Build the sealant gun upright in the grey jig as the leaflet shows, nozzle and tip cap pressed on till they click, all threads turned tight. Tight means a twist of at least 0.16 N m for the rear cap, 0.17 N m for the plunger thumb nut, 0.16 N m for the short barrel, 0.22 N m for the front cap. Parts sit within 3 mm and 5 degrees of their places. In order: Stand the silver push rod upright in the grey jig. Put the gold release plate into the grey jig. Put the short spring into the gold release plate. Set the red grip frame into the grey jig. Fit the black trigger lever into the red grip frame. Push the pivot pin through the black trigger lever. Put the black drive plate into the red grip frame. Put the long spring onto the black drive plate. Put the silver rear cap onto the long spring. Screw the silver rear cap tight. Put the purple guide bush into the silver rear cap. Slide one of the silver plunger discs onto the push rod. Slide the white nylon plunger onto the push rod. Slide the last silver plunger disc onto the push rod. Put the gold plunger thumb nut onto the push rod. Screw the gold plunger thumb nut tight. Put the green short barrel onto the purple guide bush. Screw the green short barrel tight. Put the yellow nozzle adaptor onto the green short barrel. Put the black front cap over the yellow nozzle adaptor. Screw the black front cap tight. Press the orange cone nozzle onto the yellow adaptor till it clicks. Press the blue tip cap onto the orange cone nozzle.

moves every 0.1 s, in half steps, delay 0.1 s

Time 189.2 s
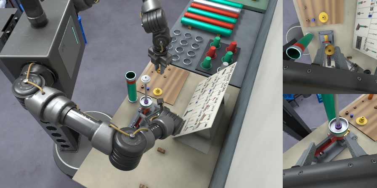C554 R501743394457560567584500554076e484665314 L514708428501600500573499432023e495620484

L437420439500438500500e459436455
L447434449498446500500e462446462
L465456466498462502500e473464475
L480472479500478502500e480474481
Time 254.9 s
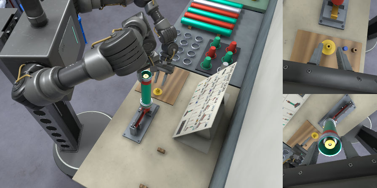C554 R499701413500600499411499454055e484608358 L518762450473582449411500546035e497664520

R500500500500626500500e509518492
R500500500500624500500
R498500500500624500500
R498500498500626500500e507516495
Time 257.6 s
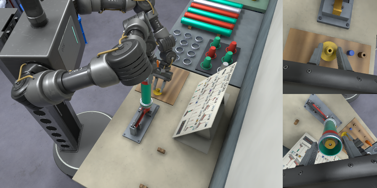C554 R499702413500600500452500588063e488615355 L516774447474582449411500546035e497673515

L500500500
hold
hold
hold
hold
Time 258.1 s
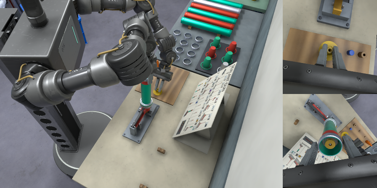C554 R499702413500600500452500588063e488615355 L516774447474582449411500546014e497673515

hold
R500470500e482464501 L500472500
R500444498500498500500e469440500 L500440498500502500500
R503436483500494500500e466442484 L497404493500508500500
R507452460500486500522 L491386487500514500500
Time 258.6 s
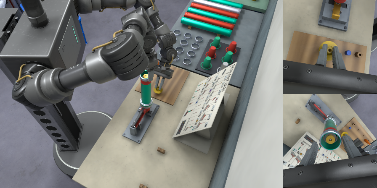C554 R499695413500600500451500587063e485609355 L516766447473582449411500547014e498669517

R519474427500478500500 L492374481500516500500
R524496404500472500500 L493372475500516502500
R524522390500468502500 L493372473500516502500
R523542386500468500500e487522409 L490372471500518502500
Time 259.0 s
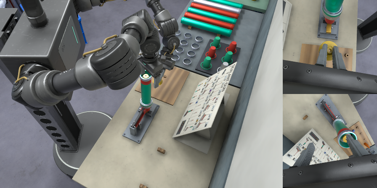C554 R503691398500600500438500578085e481604344 L515741443468582452417500556014e498652518

R520558384500472500500 L488372470500518500500
R517564387500474500500 L489374465500518500500
R515570389500476500500 L489374461500518500500
R514574391500478498500 L488378458500520502500
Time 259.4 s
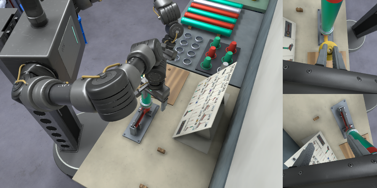C554 R507702375499600501423499564085e479611326 L513715436463582456424501565014e497634514

R514578391498478498500e485548432 L485378452500522502500
R512576394498480500500e482544438 L482388448500524500500
R513576396500480500500e480554437 L481412445500526500500
R512576394500482498500e477570433 L484442446500524500500
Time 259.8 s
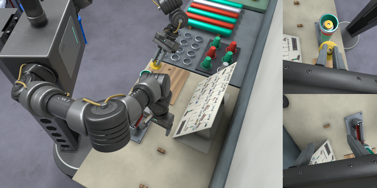C554 R510718353499600500415499552085e476621311 L510691427456582463436500576014e494618503

R512576394500482498500 L487476456500520500500
R512576394500482500500e473566444 L492498471500514500500
R510576394500482500500e472564450 L496504489
R510574394498484498500e473568456 L498502498498502500500
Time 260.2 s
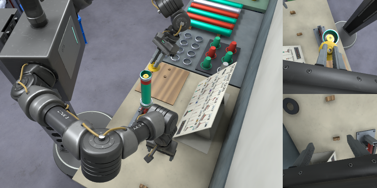C554 R513734331499600501409499541085e471635299 L507687418452582469446500584014e492613490

R510572392498484498500e472564461
R509570390500484498500
R509568388500484498500e479554477
R509564390500484500500e489550486
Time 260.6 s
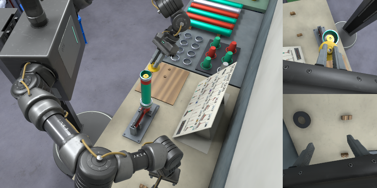C554 R515749309499600501405499530085e466648291 L507687418452582469446500584014e493613490

R509554407500486500500
R507540429500490498500
R505520464498494498500
R502506487 L500500502
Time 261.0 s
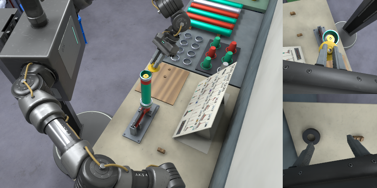C554 R517759291499600500402499521085e464657289 L507687418452582469446500584014e493613490

hold
R500498502
hold
L488502492
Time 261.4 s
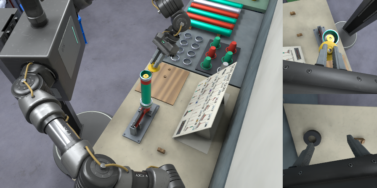C554 R517759291500600500402500521085e464657289 L507687418452582469446500584014e493613490

L468504480
L456504474
L461504475
L472506481
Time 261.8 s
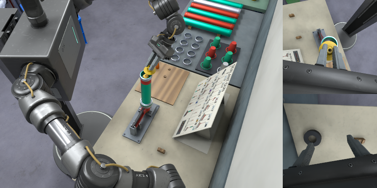C554 R517759291500600500402500521085e465657289 L501688414452582469446500584014e493614490

L484510489
L491512496
L496518499
L498518500
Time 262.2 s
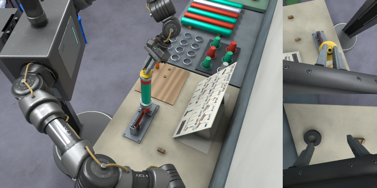C554 R517759291500600500402500521085e465657289 L498690412452582469446500584014e494616490

hold
hold
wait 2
L500500500500500500510
L500500500500500500508
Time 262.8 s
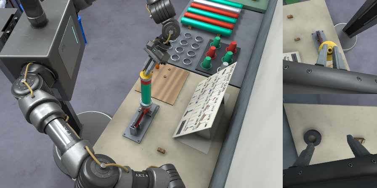C554 R517759291500600500402500521085e465657289 L498692412452582469446500584014e494617490

hold
L500500500
hold
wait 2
R500502500503504475500 L514478508
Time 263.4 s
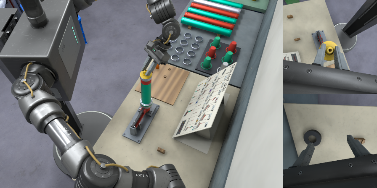C554 R517759291500600500402500521085e465657289 L498692412452582469446500584022e494617490

R500502502505508452500 L526462517502498500522
R498498500508514437500 L526474528507484497500
R503492504511518433500 L519508537515470493500
R505488503515524432500 L526548562523456492500
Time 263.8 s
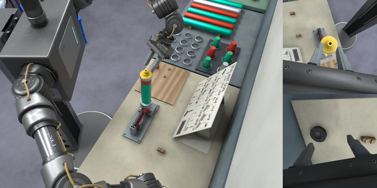C554 R517759291531595503408529528085e449658278 L502688416455584468440498580040e493614491

R509482504518528433500 L530572584527448491500
R511480502522534437500 L531586596525448491500
R510478498529542439500e449530489 L527588599523452492500
R507478495536548442500e477532498 L523590599521456492500
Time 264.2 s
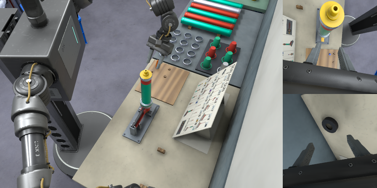C554 R519756292569572503437558551085e428665270 L508702433471591470416491554044e493617504

R509478492540552445500 L521588598521460492500e499530559
R509480492545556451500 L521588600519462492500e498532553
R511482492548560454500 L521588600519464492500
R510484490551564460500 L519586600517464493500
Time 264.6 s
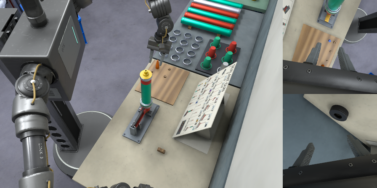C554 R521752290589545490482553583085e426672271 L512720453483596477404490527044e493624516

R510488490554566463500 L515586601517464495500
R510492490557568471500 L516586603517464495500e496560552
R512498489559570477500 L516586605519466492500e494566552
R513502491560568482500 L516584605519464492500e491566549
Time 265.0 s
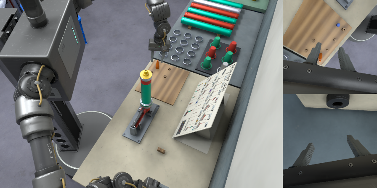C554 R523750288587534463533516593085e432683275 L515738473492599485400492501044e493634527

R511506494557564487500 L515578599517466493500e487564547
R509506494548552493500 L508560576513474495500e490548532
R507506497536540495500 L506540550509482496500e495530515
R504506497530532498500 L504526534507486497500e497514507
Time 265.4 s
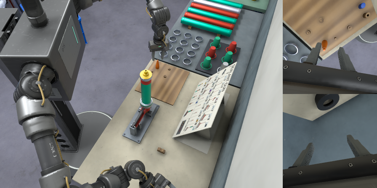C554 R526751287570545445568482571085e436686278 L517752491497600495402496479044e490647536

R504508499530530498500 L502524530507488497500e495518507
R506506497528528499500e481556516 L503518524506490497500
R506506499527528501500 L501512516
R506506499525526501500 L502506512502496500500
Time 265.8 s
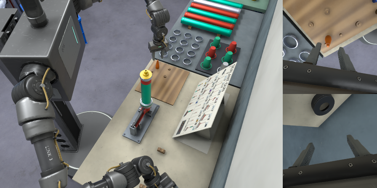C554 R527753287557557441581468548085e432697281 L518756497500600499404499471044e490651538

R504508499525526501500 L500506510
R507506497527528501500 L501506506502498500500e497510507
R508510498533534504500 L501504504
R508512500538538505500
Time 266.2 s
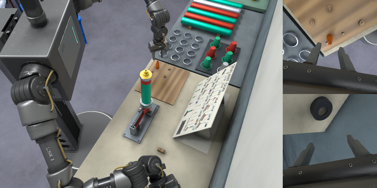C554 R528755286547567443588463528085e432711290 L518758498500600500405500470044e489652539

R509518502542544506500
R513522502548550507500
R515526505553554508500
R518528509555556512500
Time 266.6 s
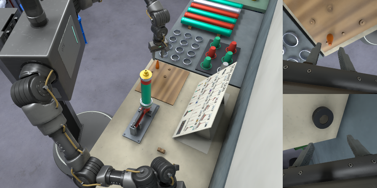C554 R529760287526586456593465487085e442726313 L518758498500600500405500470044e489652539

R521528512556554514500
R521526512554552514500
R518524511549548513500
R514516510536536509500
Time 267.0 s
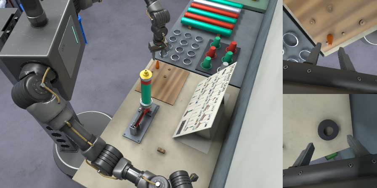C554 R533766289505599486582488444085e459721324 L518758498500600500405500470044e489652539

R509510506522522506500
R505502503509510502500
R502498500
hold
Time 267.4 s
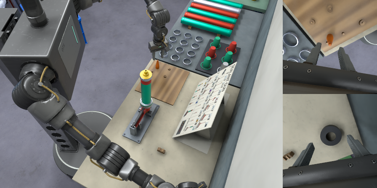C554 R535768290500600500574500432085e467713323 L518758498500600500405500470044e489652539

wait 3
R500500498
hold
R500500498
R500500498
hold
hold
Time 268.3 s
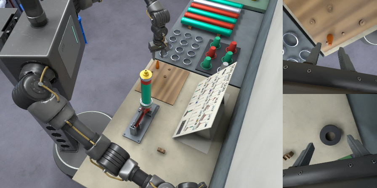C554 R535768290500600500574500432085e466713322 L518758498500600500405500470044e489652539

R502528500
R504556499
R502564500
R502552500e505486485
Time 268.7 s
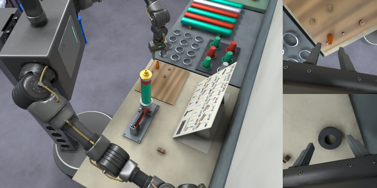C554 R535777290500600500574500432085e466712320 L518758498500600500405500470044e489652539

R500530500e504490489
Re501496496
hold
R500500500500500500472
